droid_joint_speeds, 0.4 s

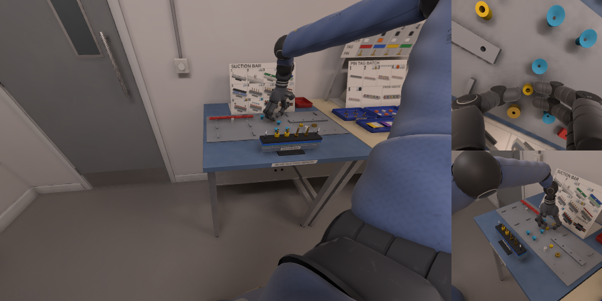R joints -31 130 13 91 -65 32 19, 712 -677 17, -1 -1 -100, -9 100 -1, 20, tips 0 -22 158, 15 20 160, -15 20 160. Torso joints 459. Base. Camera 130 -47 428, 69 -36 -63, -47 -88 0

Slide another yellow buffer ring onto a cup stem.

[-0.04, -0.02, 0.00, 0.01, 0.04, -0.04, 0.02, 0.87, 0.000, 0.000, 0.000, 0.000, 0.000, 0.000, 0.000, 0.000, 0.000, 0.000, 0.000, 0.000, 0.000]
